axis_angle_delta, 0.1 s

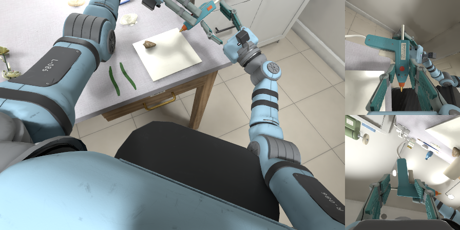R 600 85 910, 55 82 16, -70 56 -45, 61. L 559 151 926, 8 -87 -49, -60 -44 67, 32. Camera 78 22 1296, 40 15 -90, 36 -93 0

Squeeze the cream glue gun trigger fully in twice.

right position: -1.9 -2.4 -0.2; rotation: 0.28 -0.80 0.53 1.1; gripper: 6.1
left position: -0.3 0.9 -2.6; rotation: 0.94 -0.33 -0.12 8.6; gripper: 2.0
